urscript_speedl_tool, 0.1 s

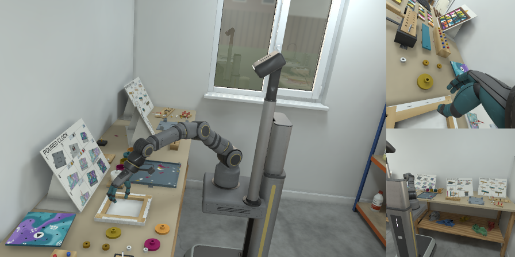R -223 695 1050, 0 100 0, -76 0 -65, 36, tips 13 15 104, 17 64 105, 4 64 105. Base. Camera 1625, 3 34 94, 100 -9 0

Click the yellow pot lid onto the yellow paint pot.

speedl(in_tool([0.000, 0.004, 0.002, 0.00, 0.00, 0.00]), a=5)
rq_move(141)
set_thumb([0.000, 0.000, 0.000])
set_index([0.000, 0.000, 0.000])
set_middle([0.000, 0.000, 0.000])
set_base([-0.006, 0.214, 0.00])
